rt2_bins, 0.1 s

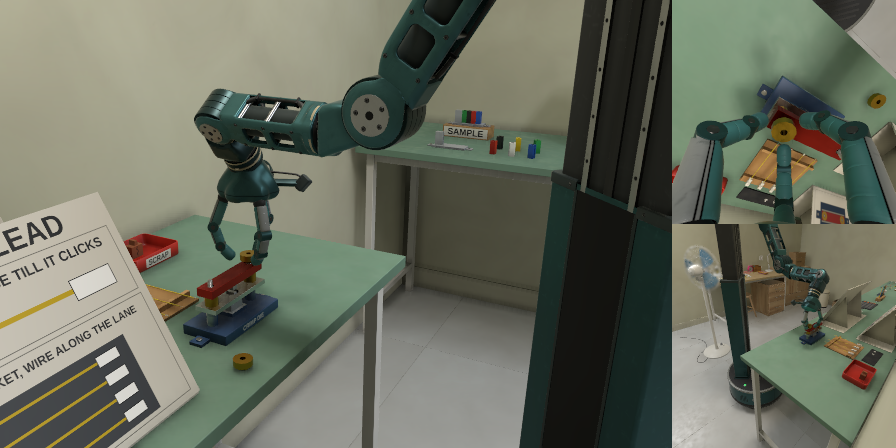R 344 -348 106, 5 5 -100, 69 72 7, 42, tips 0 -29 153, 25 15 152, -25 14 153. Base. Camera 512 648 514, -29 -90 -34, -95 31 1

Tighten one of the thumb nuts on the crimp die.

0 128 128 128 128 128 171 183 128 128 128 128 128 128 128 128 128 128 128 128
